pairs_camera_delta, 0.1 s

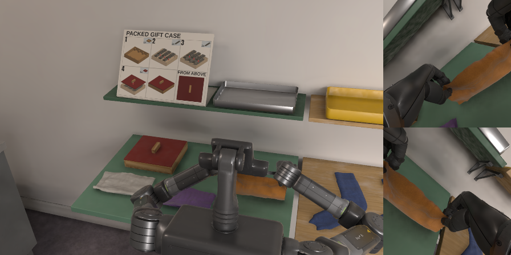R 349 209 1435, 14 67 73, 18 -74 65, 0, tips 15 35 124, 22 47 124, 5 46 125, -12 47 122, -27 49 109. L 167 187 1490, 14 67 73, -37 72 -59, 0, tips 16 -40 122, 21 -53 124, 5 -51 123, -13 -49 122, -28 -51 109. Base. Camera 1788, -5 -86 -50

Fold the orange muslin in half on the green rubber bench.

R: position x=-4 y=+11 z=-8 rotation rx=+1.0 ry=+0.1 rz=-0.3 thumb thumb_x=+2 thumb_y=+19 thumb_z=-7 index index_x=-2 index_y=-8 index_z=-3 middle middle_x=+0 middle_y=-4 middle_z=-2 ring ring_x=+0 ring_y=+0 ring_z=+0 little little_x=-1 little_y=+1 little_z=+0 | L: position x=-4 y=+11 z=-9 rotation rx=+1.0 ry=+0.1 rz=-0.3 thumb thumb_x=+1 thumb_y=-10 thumb_z=-4 index index_x=-1 index_y=+7 index_z=-2 middle middle_x=+0 middle_y=+1 middle_z=+0 ring ring_x=+0 ring_y=+0 ring_z=+0 little little_x=+0 little_y=+0 little_z=+0 | base forward=+0 left=+0 turn_left=+0.0
